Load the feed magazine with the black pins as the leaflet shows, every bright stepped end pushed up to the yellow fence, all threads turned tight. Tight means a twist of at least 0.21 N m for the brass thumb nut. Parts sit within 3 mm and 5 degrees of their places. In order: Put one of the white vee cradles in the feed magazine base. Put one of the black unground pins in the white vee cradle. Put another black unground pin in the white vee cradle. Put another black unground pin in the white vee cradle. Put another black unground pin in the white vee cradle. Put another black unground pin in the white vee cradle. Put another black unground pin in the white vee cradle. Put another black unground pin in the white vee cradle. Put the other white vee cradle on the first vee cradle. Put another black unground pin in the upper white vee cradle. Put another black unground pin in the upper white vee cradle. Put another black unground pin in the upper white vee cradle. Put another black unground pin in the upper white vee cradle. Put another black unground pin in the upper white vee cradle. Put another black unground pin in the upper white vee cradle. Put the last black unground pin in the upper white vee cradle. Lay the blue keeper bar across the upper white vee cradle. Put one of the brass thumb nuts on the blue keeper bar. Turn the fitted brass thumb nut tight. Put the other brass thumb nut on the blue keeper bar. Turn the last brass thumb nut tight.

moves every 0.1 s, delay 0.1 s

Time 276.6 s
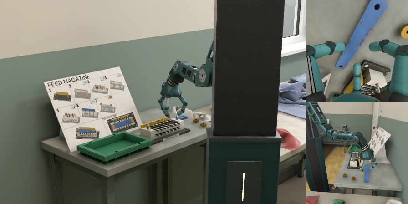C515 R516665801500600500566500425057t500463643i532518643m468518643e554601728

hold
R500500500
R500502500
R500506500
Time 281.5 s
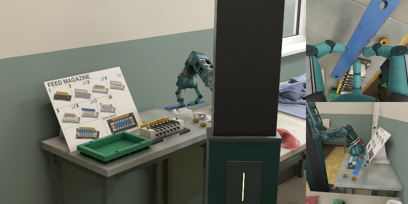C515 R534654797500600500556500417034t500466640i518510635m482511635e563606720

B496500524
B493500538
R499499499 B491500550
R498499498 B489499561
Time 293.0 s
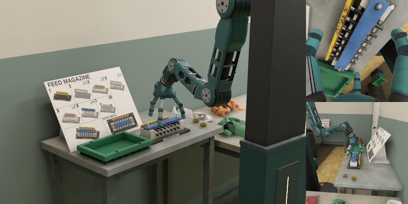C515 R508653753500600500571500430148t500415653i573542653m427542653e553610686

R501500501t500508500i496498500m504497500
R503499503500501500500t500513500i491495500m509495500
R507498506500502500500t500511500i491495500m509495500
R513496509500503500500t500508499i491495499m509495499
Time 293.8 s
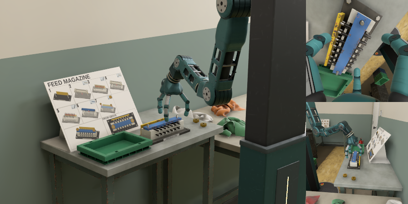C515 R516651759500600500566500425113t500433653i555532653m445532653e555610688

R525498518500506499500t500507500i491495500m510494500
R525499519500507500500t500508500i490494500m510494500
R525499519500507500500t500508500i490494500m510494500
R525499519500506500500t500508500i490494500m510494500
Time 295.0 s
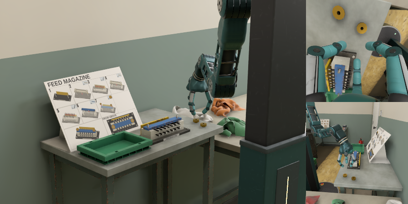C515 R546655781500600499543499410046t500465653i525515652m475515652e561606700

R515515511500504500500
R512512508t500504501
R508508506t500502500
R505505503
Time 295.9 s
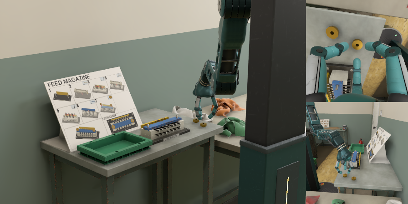C515 R553661786500600499539499408041t500471652i525514653m475514653e563604704

R500508499
R500515499
R500518500
R500517499
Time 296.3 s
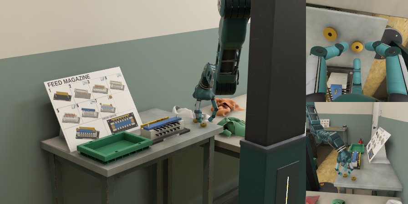C515 R553666786500600499539499408041t500471652i525514653m475514653e563604704

R500513500501501500500
R500509500
R500505500
hold
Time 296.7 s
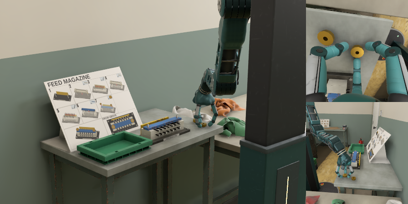C515 R553670786500600500538500408041t500471652i525514653m475514653e563604704

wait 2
Rt500506500i495497500m505497500
Rt500510500
Rt500505500i495497500m505497500
Rt500505500i495497500m505497500
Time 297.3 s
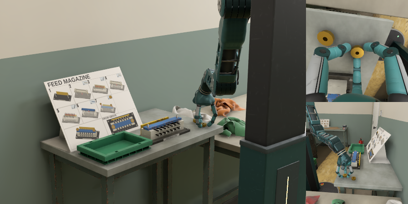C515 R553671786500600500538500408030t500478653i521512653m479512653e563604704

Rt500504499i495497498m505497498
Rt500511495i486492493m514492493
Rt500514493i482490490m517490490
Rt500511494i485492492m514492492
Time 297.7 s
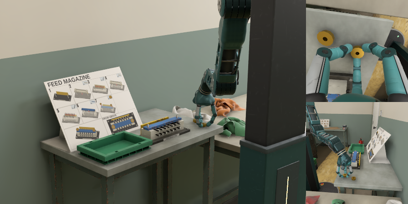C515 R553671786500600500538500408023t500480652i518510652m482510652e563604704

Rt500510496m514492493
hold
Rt500511495i485491492m515491492
hold
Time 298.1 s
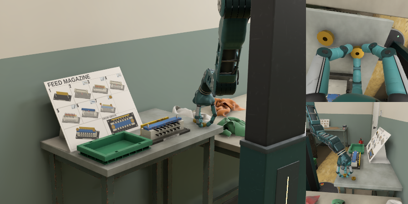C515 R553671786500600500538500408023t500481652i517510652m483510652e563604704

hold
R500498500
R500496500500499500500t500512494i484491491m516491491
R499490499500498500500m517490491
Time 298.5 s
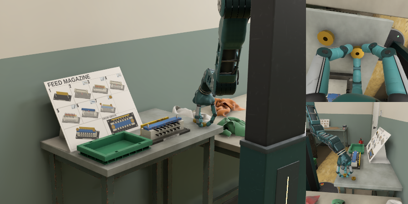C515 R553670786500600500538500408023t500481652i517510652m483510652e563604704

R497482498500495500500t500513494i483491491
R492473496500488500500i482490490m518489490
R486466493499480500500t500514494m519489489
R480464491499470500500t500515493i480489489m520488488
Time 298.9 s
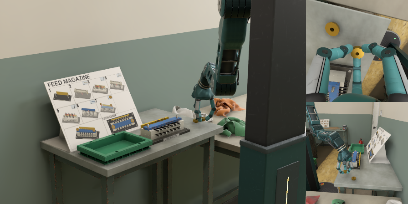C515 R551662785500600500549500413023t500481651i517510652m483510652e563605703

R476468489499462500500i480489488m521488487
R472478487500456501500m521488488
R470487486499454501500i481489489m520488488
R469494486499452500500
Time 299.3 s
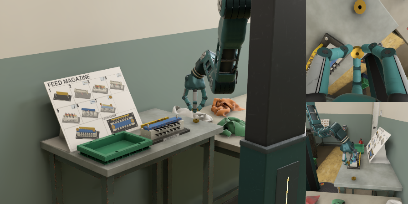C515 R541651780500600501587500451022t500481651i517510651m483510652e562604705

R470498487499452500500
R471501488499453501500
R474501489499457501500
R479501490499465501500
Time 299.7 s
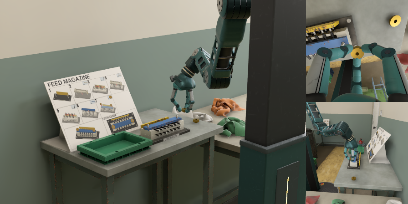C515 R529650775500600500599500515022t500481651i517510651m483510652e558600712

R483501492499474500500
R488501494500485500500
R493501496500494500500i481490490
R497501498
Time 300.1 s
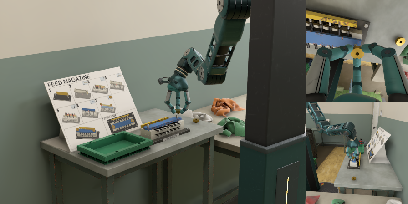C515 R522651772500600500589500546022t500481651i517510651m483510652e553597716

R499500499
hold
Ri481490490
Ri481491490
R500501500i481491490
R500502500t500514493i481491490
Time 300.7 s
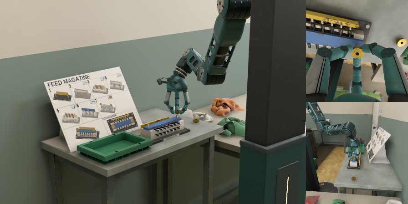C515 R522651771500600500589500546022t500481651i517510652m483510652e553597715

R499504500i481491490
R499506500i481491490
R499506500i481491490
R500505499t500515493i481491490
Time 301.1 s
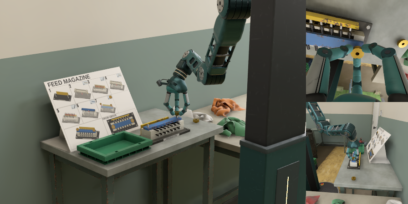C515 R521653771500600500589500546022t500481651i517510652m483510652e553597715

R500504499i481491490
Ri481491490
R500501500i480491489
Rt500514493i481491490
Ri481491490
Ri481491490m520489489
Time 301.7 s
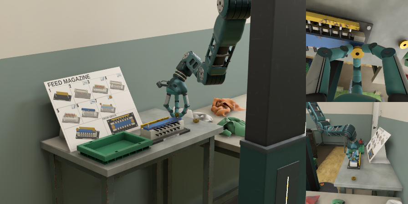C515 R521654771500600500589500546022t500481651i517510652m483510652e553597715

R500500500500502500500i481491490
R500501500500516500500i480491489m520489488
R500501500500532500500i480491489
R500500500500541500500i481491490
R500500500500543500500t500515493i480491489m520489488
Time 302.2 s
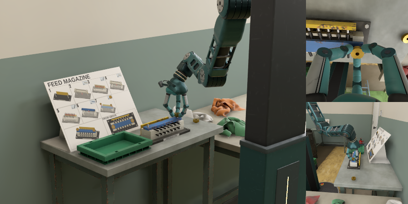C515 R521654771500600500597500526022t500481651i517510652m483510652e554599712

R500501499500543500500i480491489m521489488
R500501499501543500500i480491489
R500500499501543500500i480491489
R500500499500540500500i480491490
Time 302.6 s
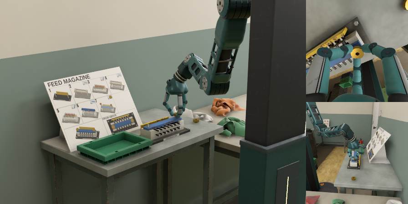C515 R522654771500600500594500466022t500481651i517510652m483510652e555605702

R500500499500526500500i480491489m520489488
Ri480492489
Ri480492490
Ri480492490
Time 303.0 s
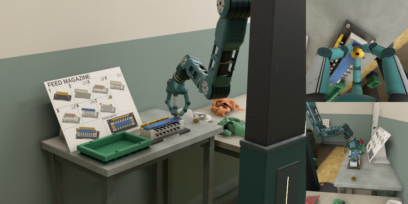C515 R522654772500600500575500434022t500481651i517510652m483510652e555607698

Rt500511495i485494493m515492492
Rt500504499i495498498m505497498
Rt500499500i501500500m499500500
Rt500499500
R500501499t500499500i501501500m499501500
Rt500498500i501501500m498501500
Rt500494500i505503500m495503500
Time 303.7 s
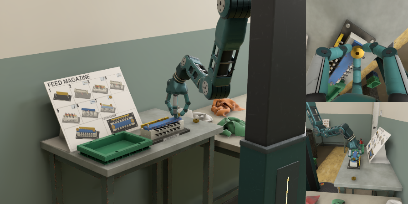C515 R522654771500600500575500434027t500478652i520511652m481511652e555607698

Rt500490500i508505500m493504500
Rt500492500i507504500
Rt500496500i504502500m496502500
hold
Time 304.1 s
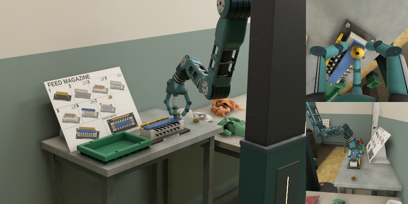C515 R522655771500600500575500434044t500469652i527515652m475515652e555607697

R503500498
R506500495
R513500496
R518500500
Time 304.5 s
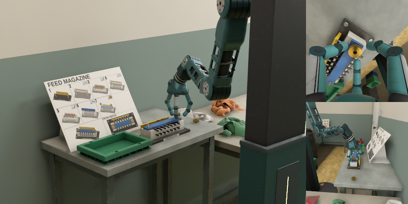C515 R523655770500600500575500434046t500469652i527516652m473515652e555607696

R519500500
R518501496
R515501490t500505499
R512501484t500507498
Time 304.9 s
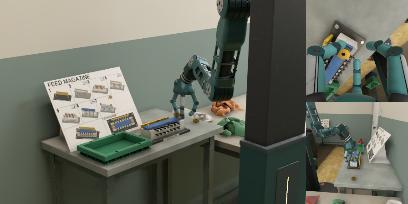C515 R530654770500600500575500434049t500464653i527516652m473515652e558608695

R504500479t500508498
R496500478t500506499
R486500480
R482500488
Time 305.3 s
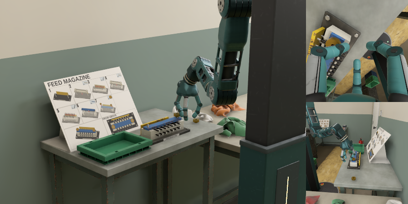C515 R532654763500600500574500433043t500473651i527516652m473515652e560610689

R480501498t500498501
R482501506500500500500t500497501
R488501512t500496501
R493500516t500494501
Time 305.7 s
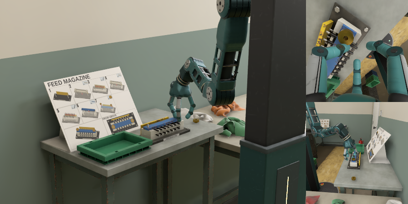C515 R524655762500600500575500434042t500474651i527516652m473515652e558610688

R498500518t500494501
R504499519t500494501
R511500517t500497501
R517500512
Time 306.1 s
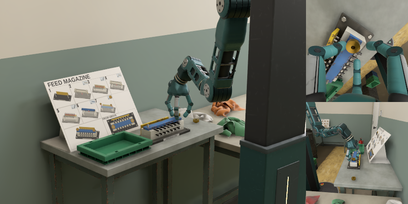C515 R523655768500600500575500434048t500466653i527516652m473515652e556608694

R519500504t500502500
R517500496
R513500489t500504499
R510500484t500505498
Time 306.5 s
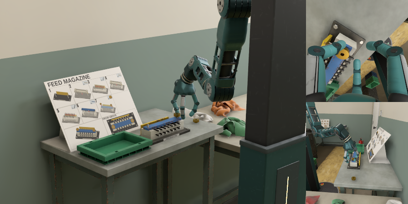C515 R531655770500600500575500433049t500463654i527516652m473515652e558608695

R503501480t500507498
R496500479t500507498
R486500479t500508498
R480500485
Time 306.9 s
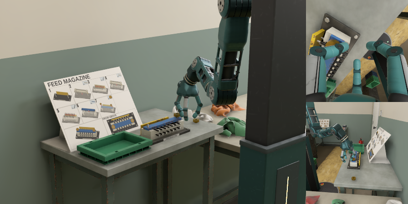C515 R532655764500600500574500432043t500473651i527516652m473515652e560610689

R478501495t500498501
R481501505t500497501
R487500513t500496501
R493500516
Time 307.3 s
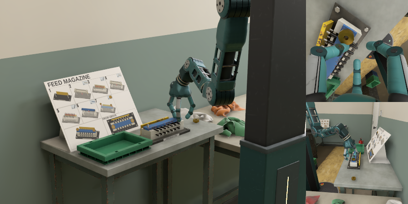C515 R524655762501600500575500434044t500472651i527516652m473515652e558610688

R500499517t500497501
R505499517t500497501
R512500515
R516500512t500501500
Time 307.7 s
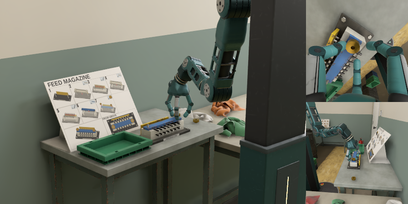C515 R523655768500600500575500434047t500466653i527516652m473515652e556608694

R519501505
R519500497t500504499
R515500488t500505499
R510500483t500506499
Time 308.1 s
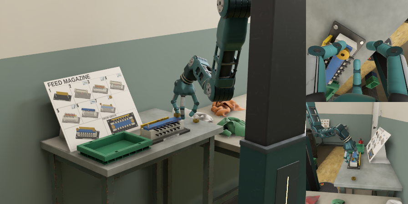C515 R531655770500600500575500434049t500465653i527516652m473515652e558608695

R503500480
R496501478t500506498
R487501481t500503499
R481501488t500499500
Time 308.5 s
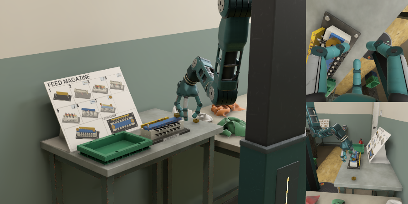C515 R532655763500600500574500433043t500473651i527516652m473515652e560610689

R480501497t500497501
R483501505t500496501
R488500512t500496501
R492499516
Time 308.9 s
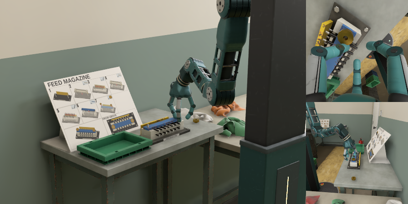C515 R524655762500600500575500434043t500473651i527516652m473515652e558610688

R498499518t500495501
R504500518t500495501
R512500516t500497501
R516500511
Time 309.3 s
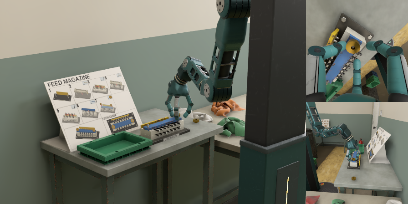C515 R523655768500600500575500434048t500466653i527516652m473515652e556608694

R518500504t500502500
R518500497t500504499
R515500489t500505499
R510500484t500506499
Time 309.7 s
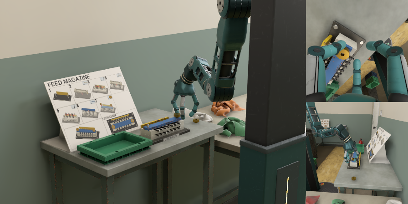C515 R531655770500600500575500433049t500464654i527516652m473515652e558608695

R503500480t500507498
R496501478t500508498
R486501480
R481500487t500499501
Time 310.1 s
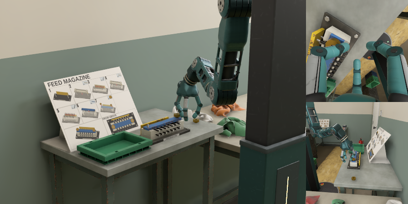C515 R532655763500600500574500433043t500473651i527516652m473515652e560610689

R479501497t500497501
R482501506t500497501
R487500513t500496501
R493499516t500495501
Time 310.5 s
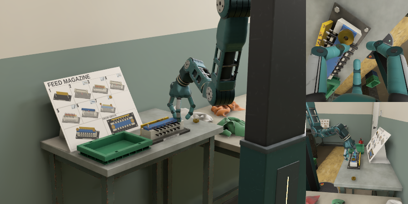C515 R524655762500600500575500434043t500473651i527516652m473515652e558610688

R499499517t500494501
R503499518t500494501
R501500517t500497501
R496500514
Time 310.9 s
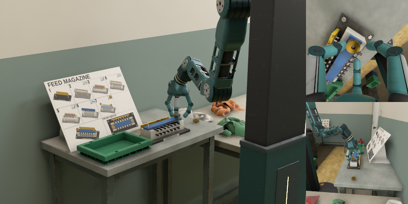C515 R523655768500600500575500434048t500466653i527516652m473515652e556608694

R495500507t500502500
Rt500503499
hold
R499500499
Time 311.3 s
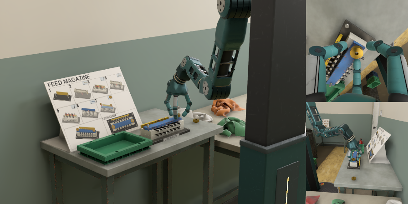C515 R522655771500600500575500434046t500468653i527516652m473515652e555607697

R500500500
R503500498
R507500496
R512500497
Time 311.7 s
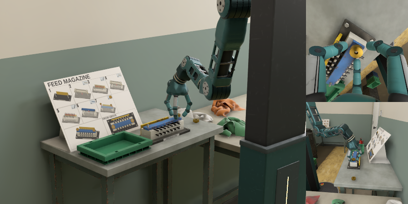C515 R522655770500600500575500434046t500468652i527516652m473515652e555607697

R516500501
R518500501
R518501497
R516501490t500505499
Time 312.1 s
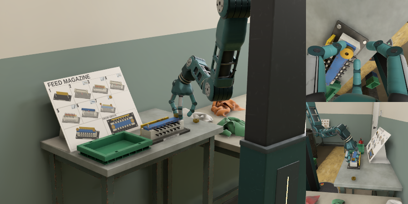C515 R528655770500600500575500434049t500464653i527516652m473515652e557608695

R512501484t500507499
R504500480
R496500478t500506499
R486500479
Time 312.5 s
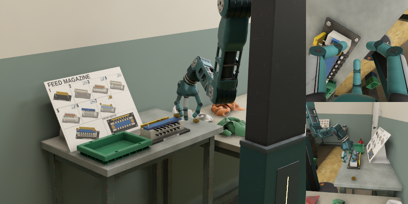C515 R533655766500600501574500433045t500470652i527516652m473515652e560609691

R481500487
R479501497t500497500
R482501506t500496500
R487500513t500495501
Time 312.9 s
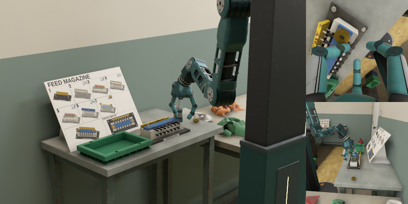C515 R526655761500600500575500434043t500473651i527516652m473515652e559610687

R493500516t500495501
R499499517t500494502
R505499518
R511500515t500498501
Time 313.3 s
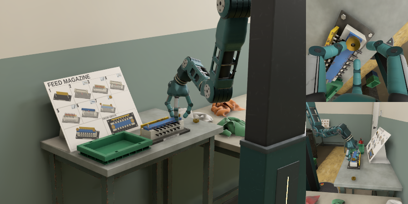C515 R523655767500600500575500434047t500467653i527516652m473515652e556609693

R516500512
R517500504t500502500
R517500497
R514500489t500504499
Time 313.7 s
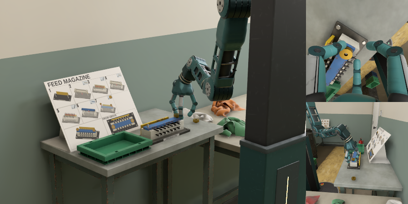C515 R529655771500600500575500434048t500465653i527516652m473515652e557608696

R510500484
R503500481t500506498
R495501478t500507498
R486501479
